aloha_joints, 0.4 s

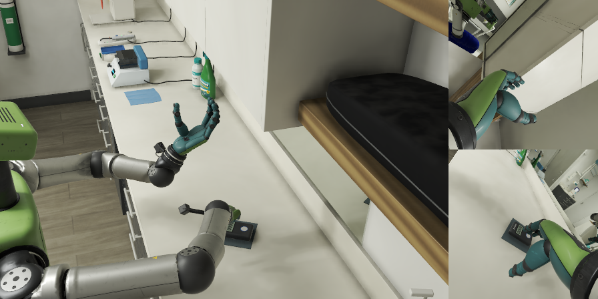R joints 99 24 -113 85 92 -27 13, 628 13 1003, 7 12 -99, 63 76 14, 96, tips 15 -9 124, 21 102 125, 4 103 125, -13 103 122, -28 102 104. L joints 68 25 -64 105 114 59 98, 569 66 1431, 0 1 100, -99 14 0, 80, tips 15 1 125, 21 -94 125, 4 -94 125, -13 -95 122, -28 -96 107. Camera 70 -1073 2072, 39 75 -53, 89 -45 1
[1.191, 0.438, -1.118, 1.841, 1.984, 1.034, 1.708, 0.84, 0.015, 0.001, 0.125, 0.021, -0.094, 0.125, 0.004, -0.094, 0.125, -0.013, -0.095, 0.122, -0.028, -0.096, 0.107, 1.723, 0.427, -1.972, 1.485, 1.598, -0.475, 0.230, 1.00, 0.015, -0.009, 0.124, 0.021, 0.102, 0.125, 0.004, 0.103, 0.125, -0.013, 0.103, 0.122, -0.028, 0.102, 0.104]

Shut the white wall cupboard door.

done
